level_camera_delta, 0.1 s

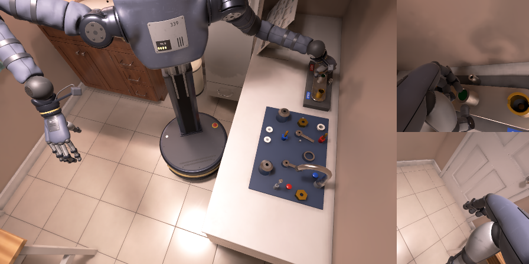R -494 688 352, 0 100 0, 21 0 -98, 96, tips 15 -12 123, 21 106 124, 4 106 125, -13 107 122, -28 104 102. L 556 911 805, 1 100 0, -95 1 -31, 13, tips 17 -27 107, 17 -66 108, 7 -43 74, -10 -40 66, -21 -39 59. Base. Camera 1011, -7 87 48, 100 8 0

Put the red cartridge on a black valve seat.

R500500500t500500500 L467495463497503498499t500500500i500500500m500500500r500500500l501500500 B500500500
